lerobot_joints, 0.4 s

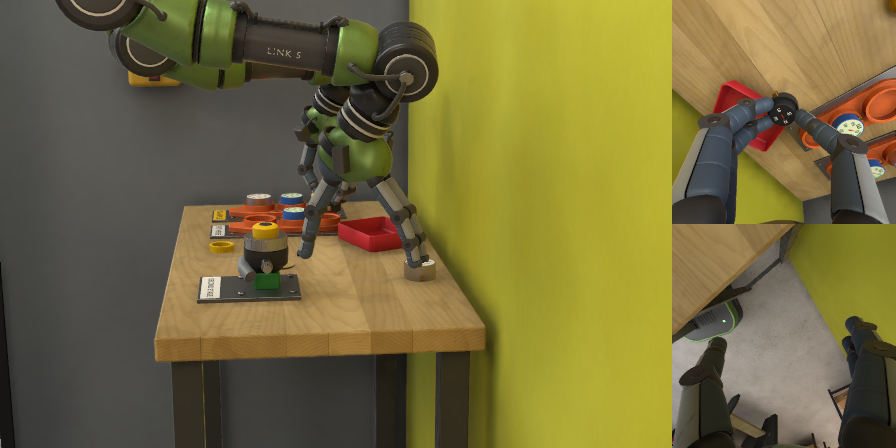R joints -16 42 39 18 -113 29, 618 -34 138, 6 1 -100, 98 -20 5, 126, tips 0 -75 146, 12 74 147, -12 74 147. L joints 33 16 73 -31 -110 -60, 439 504 88, 6 -3 -100, -93 37 -7, 21, tips 0 19 145, 12 -20 147, -12 -19 147. Torso joints 815. Base. Camera 911 -1303 481, -24 94 -23, 97 25 -1
{"right_j1.pos": -16.0, "right_j2.pos": 42.4, "right_j3.pos": 38.9, "right_j4.pos": 18.4, "right_j5.pos": -113.3, "right_j6.pos": 29.2, "right_grip.pos": 100, "right_thumb_x.pos": 0.0, "right_thumb_y.pos": -74.8, "right_thumb_z.pos": 145.6, "right_index_x.pos": 11.5, "right_index_y.pos": 73.6, "right_index_z.pos": 146.7, "right_middle_x.pos": -11.5, "right_middle_y.pos": 73.6, "right_middle_z.pos": 146.7, "left_j1.pos": 32.6, "left_j2.pos": 16.4, "left_j3.pos": 73.3, "left_j4.pos": -30.6, "left_j5.pos": -109.8, "left_j6.pos": -59.8, "left_grip.pos": 17, "left_thumb_x.pos": 0.0, "left_thumb_y.pos": 19.3, "left_thumb_z.pos": 145.2, "left_index_x.pos": 11.5, "left_index_y.pos": -19.7, "left_index_z.pos": 146.5, "left_middle_x.pos": -11.5, "left_middle_y.pos": -18.9, "left_middle_z.pos": 147.3, "t1.pos": 814.6, "forward.pos": 0.0, "left.pos": 0.0, "turn_left.pos": 0.0}

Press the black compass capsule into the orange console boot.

{"right_j1.pos": -16.0, "right_j2.pos": 42.5, "right_j3.pos": 38.8, "right_j4.pos": 18.4, "right_j5.pos": -113.3, "right_j6.pos": 29.2, "right_grip.pos": 100, "right_thumb_x.pos": 0.0, "right_thumb_y.pos": -74.8, "right_thumb_z.pos": 145.6, "right_index_x.pos": 11.5, "right_index_y.pos": 73.6, "right_index_z.pos": 146.7, "right_middle_x.pos": -11.5, "right_middle_y.pos": 73.6, "right_middle_z.pos": 146.8, "left_j1.pos": 34.7, "left_j2.pos": 14.6, "left_j3.pos": 75.7, "left_j4.pos": -35.9, "left_j5.pos": -97.5, "left_j6.pos": -80.0, "left_grip.pos": 5, "left_thumb_x.pos": 0.0, "left_thumb_y.pos": 3.1, "left_thumb_z.pos": 139.8, "left_index_x.pos": 11.5, "left_index_y.pos": -5.7, "left_index_z.pos": 141.5, "left_middle_x.pos": -11.5, "left_middle_y.pos": -2.9, "left_middle_z.pos": 141.3, "t1.pos": 814.6, "forward.pos": 0.1, "left.pos": 0.1, "turn_left.pos": 0.0}
